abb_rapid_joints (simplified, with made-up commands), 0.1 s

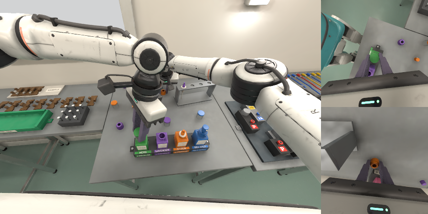R joints 89 -4 -110 43 -90 59 -137, 665 8 19, 35 5 -93, -15 99 0, 32. L joints 105 20 -96 112 112 -96 36, 314 83 142, -15 21 -97, 81 58 0, 33. Torso joints 370. Base. Camera 145 3 485, 64 3 -77, 4 -100 0
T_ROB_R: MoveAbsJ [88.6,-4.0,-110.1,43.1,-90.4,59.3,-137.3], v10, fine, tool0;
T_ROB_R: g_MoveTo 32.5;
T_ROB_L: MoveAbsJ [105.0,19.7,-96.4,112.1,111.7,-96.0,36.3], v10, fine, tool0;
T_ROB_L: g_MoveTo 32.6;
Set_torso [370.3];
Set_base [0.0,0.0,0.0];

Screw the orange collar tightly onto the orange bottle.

T_ROB_R: MoveAbsJ [88.8,-3.9,-110.0,43.4,-90.4,59.4,-137.2], v20, fine, tool0;
T_ROB_R: g_MoveTo 17.7;
T_ROB_L: MoveAbsJ [105.3,20.0,-95.9,112.4,112.1,-96.1,36.4], v20, fine, tool0;
T_ROB_L: g_MoveTo 17.7;
Set_torso [369.5];
